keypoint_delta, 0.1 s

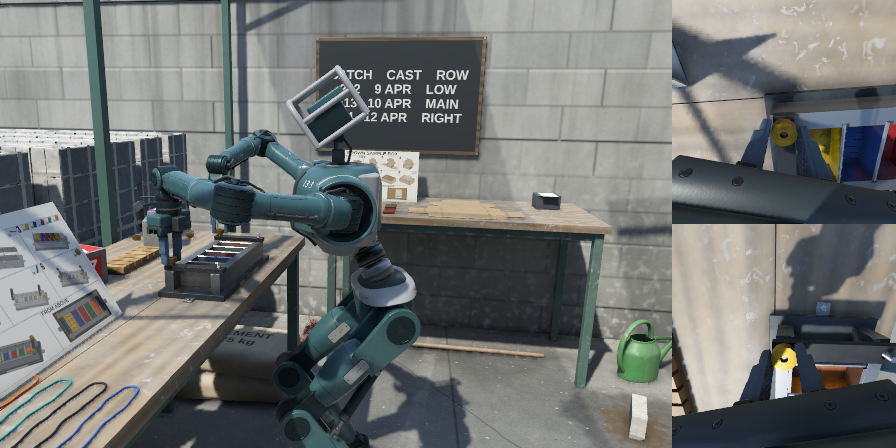R -368 374 1628, -1 100 1, 99 0 10, 27. L -422 376 1295, 0 100 0, 45 0 89, 32. Base. Camera 475, 0 21 98, 100 -2 0

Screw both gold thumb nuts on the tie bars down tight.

R500500500492500476510500521 L500499500484500516516500484 B500500500
